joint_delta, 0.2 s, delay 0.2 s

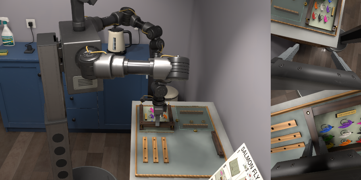R joints 96 28 -126 121 -58 -12 14, 413 -217 887, 1 0 -100, 27 96 0, 21. L joints 94 33 -107 95 -55 19 50, 527 148 973, -12 -43 -90, -96 27 0, 110. Torso joints 795. Base. Camera -81 -1517 1850, 24 84 -48, 96 -26 1

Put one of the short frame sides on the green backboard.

R477500495483509484485479 L500500500501500500500500 B500500500
